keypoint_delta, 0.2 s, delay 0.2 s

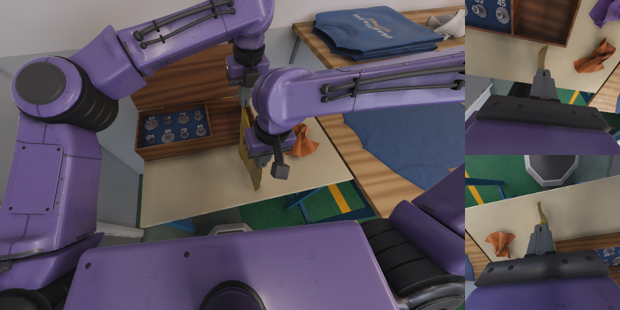R 76 370 193, 0 100 0, -98 0 -22, 3. L 35 324 372, 0 100 0, 98 0 22, 2. Base. Head -6 60. Camera 607, 0 87 50, 100 0 0

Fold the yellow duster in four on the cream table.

R500500500504500501495500499 L500500500504500501495500499 B500500500
